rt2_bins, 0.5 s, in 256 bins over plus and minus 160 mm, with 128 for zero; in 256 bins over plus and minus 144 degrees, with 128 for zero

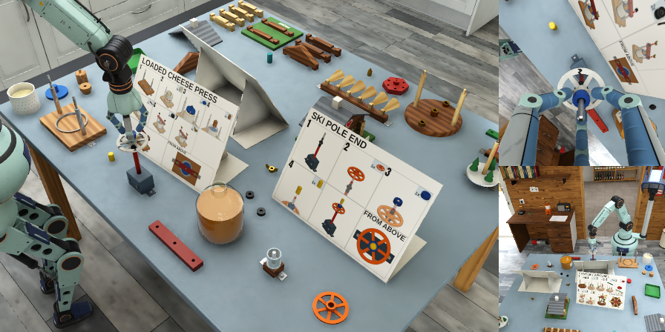R 339 -296 218, 0 0 -100, 65 -76 0, 35, tips 0 -25 146, 22 12 147, -22 13 147. Base. Camera 41 -1421 1169, 37 61 -70, 85 -52 0

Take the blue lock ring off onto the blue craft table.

0 128 128 128 128 128 141 207 128 128 128 130 129 128 125 130 128 128 128 128
